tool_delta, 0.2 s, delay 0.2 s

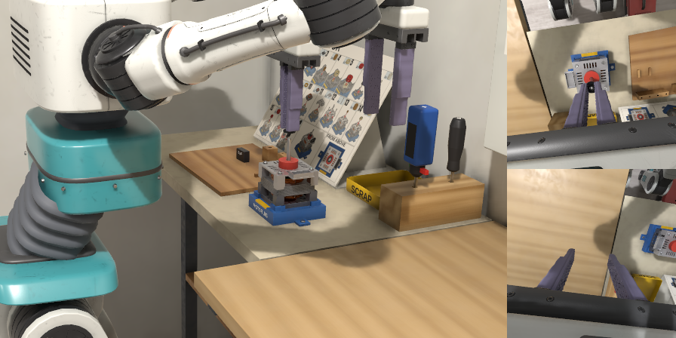R 211 307 1229, 0 100 0, -42 0 91, 64. L 78 396 1477, 0 100 0, -42 0 91, 13. Base. Camera 575, 1 31 95, 100 -2 0

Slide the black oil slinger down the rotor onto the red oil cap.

R500500500 L499501510500500500487 B500500500
